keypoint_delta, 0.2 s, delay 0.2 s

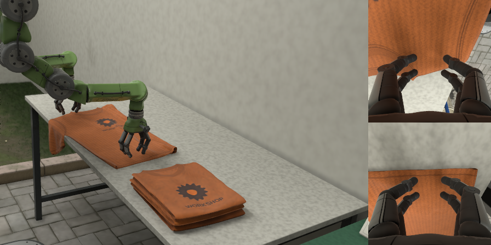R -144 732 1646, 0 100 0, -76 0 -65, 46, tips 19 -31 147, 18 31 147, -18 31 147, -18 -31 147. L -521 731 2090, 0 100 0, -77 0 -64, 52, tips 18 35 146, 18 -34 146, -18 -34 146, -18 34 146. Base. Camera 775, 3 34 94, 100 -8 0

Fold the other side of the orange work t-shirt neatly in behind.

R499510499503501503496500497t500499500i500501500m500500500r500500500 L499510499503501503496501497t500500500i500500500m500499500r500500500 B500500500
